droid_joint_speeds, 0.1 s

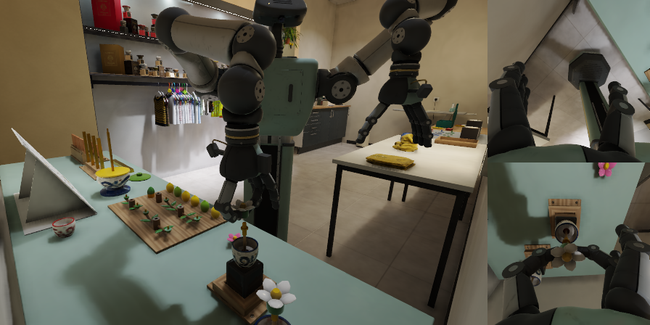R joints 112 6 -122 69 -70 35 7, 614 -58 182, -7 3 -100, -82 57 7, 15, tips 0 -20 129, 23 78 145, 0 13 131, -23 78 145. L joints -15 135 30 130 -64 37 -113, 401 297 305, 0 0 -100, 0 -100 0, 126, tips 0 76 145, 23 -74 147, 0 -74 147, -23 -74 147. Torso joints 665. Base. Camera 1053 -27 412, -96 -7 -27, -8 100 2

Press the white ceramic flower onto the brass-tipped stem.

[-0.06, -0.04, -0.01, -0.05, 0.03, -0.02, 0.00, 1.00, 0.000, 0.000, 0.000, 0.000, 0.000, 0.000, 0.000, 0.000, 0.000, 0.000, 0.000, 0.000, 0.00, 0.00, 0.00, 0.00, 0.00, 0.00, 0.00, 0.00, 0.000, 0.000, 0.000, 0.000, 0.000, 0.000, 0.000, 0.000, 0.000, 0.000, 0.000, 0.000, 0.000, 0.000, 0.000, 0.00]
